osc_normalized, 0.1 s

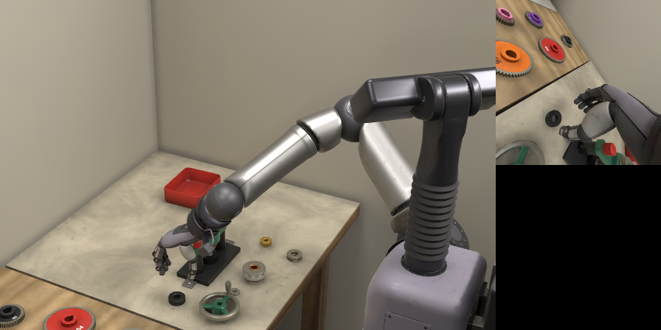R 533 -53 919, 0 0 -100, 99 11 0, 46, tips 12 10 104, 18 68 106, 3 68 105, -11 69 102. Base. Camera -145 1009 1848, 39 -79 -48, -89 -45 1

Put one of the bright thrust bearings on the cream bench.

[0.008, -0.088, 0.121, 0.002, -0.002, -0.027, -0.15, 0.000, 0.000, 0.000, 0.000, 0.000, 0.000, 0.000, 0.000, 0.000, 0.000, 0.000, 0.000, 0.000, 0.000, 0.000]
